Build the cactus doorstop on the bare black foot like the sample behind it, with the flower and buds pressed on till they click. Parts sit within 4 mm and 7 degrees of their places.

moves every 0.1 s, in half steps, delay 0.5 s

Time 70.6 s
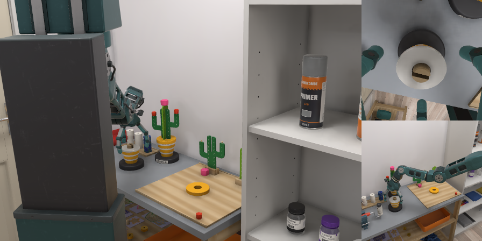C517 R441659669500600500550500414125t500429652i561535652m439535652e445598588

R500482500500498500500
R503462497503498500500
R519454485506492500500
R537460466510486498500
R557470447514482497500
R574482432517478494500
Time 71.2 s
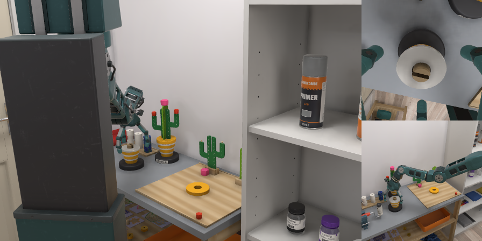C517 R441659669500600500551500414125t500429652i562536652m439535652e445598588

R582492426518476492500
R582498426517476491500
R581504425517474488500
R579506426515474484500
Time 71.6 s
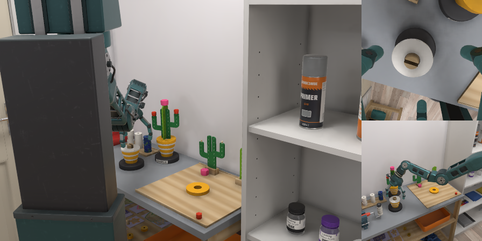C517 R446650664500600506557505418125t500429652i562536652m439535652e447603583

R581510428515476481500
R582510426513476480500
R582512426510476477500
R579514429510478474500
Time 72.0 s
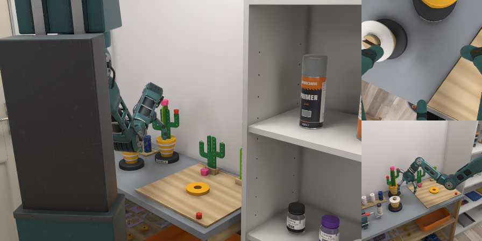C517 R463648649504598520571511430125t500429652i562536652m439535652e454615568

R579516429509480473500
R579520429506480473500
R578524430503480470500
R575530431502482469500
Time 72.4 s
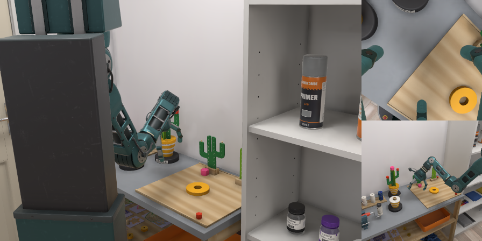C517 R481649634513594533584508446125t500429652i562536652m439535652e458623554

R570542436502484469500
R559554445499486472500
R538558465498490476500
R518550484498494485500
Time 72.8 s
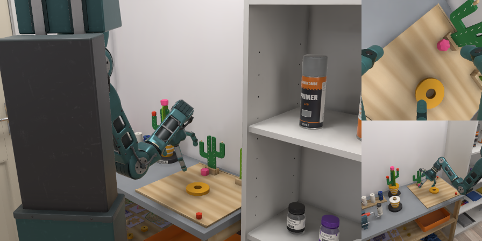C517 R498653619525588542591494459125t500429652i562536652m439535652e459626543

R506530497498496493500
hold
R500500500
hold
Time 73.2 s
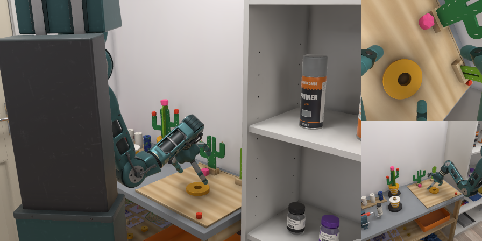C517 R512663606538581546592474470125t500429652i562536652m439535652e458629535

R499502499t500504500i497498500m502499500
R500510500t500510500i492496500m507496500
R500520500t500513500i489494500m511494500
R500524500t500509500i489493500m511494500
